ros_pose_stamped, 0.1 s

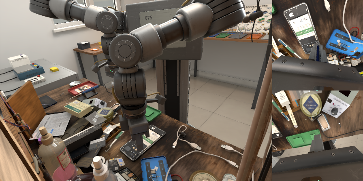R 367 -140 92, 0 0 -100, -42 -91 0, 0. L 590 31 44, 0 0 -100, 82 57 0, 8. Base. Camera 915 199 425, -80 -38 -47, -37 92 -11
right_pose: {position: {x: 0.3673, y: -0.1399, z: 0.0920}, orientation: {x: 0.976, y: -0.216, z: 0.000, w: 0.001}}
right_gripper: {position: 0.0000}
left_pose: {position: {x: 0.5897, y: 0.0306, z: 0.0443}, orientation: {x: 0.466, y: 0.885, z: 0.001, w: 0.002}}
left_gripper: {position: 0.0083}
base: {forward: 0.0000, left: 0.0000, turn_left: 0.000}

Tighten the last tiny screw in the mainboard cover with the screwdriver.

left_pose: {position: {x: 0.5891, y: 0.0310, z: 0.0444}, orientation: {x: 0.231, y: 0.973, z: 0.001, w: 0.002}}
left_gripper: {position: 0.0002}
